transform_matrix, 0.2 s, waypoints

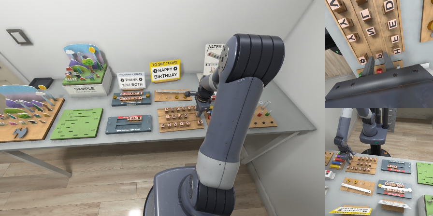R 469 -98 54, 0 0 -100, 100 3 0, 29. Base. Camera 16 148 685, 62 -5 -78, -7 -100 0
matrix: -0.028 1.000 0.005 0.469 1.000 0.028 -0.002 -0.098 -0.002 0.005 -1.000 0.054; gripper: 0.029
base: 0.000 0.000 0.000

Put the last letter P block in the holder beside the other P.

matrix: -0.028 1.000 0.004 0.469 1.000 0.028 -0.001 -0.100 -0.001 0.004 -1.000 0.040
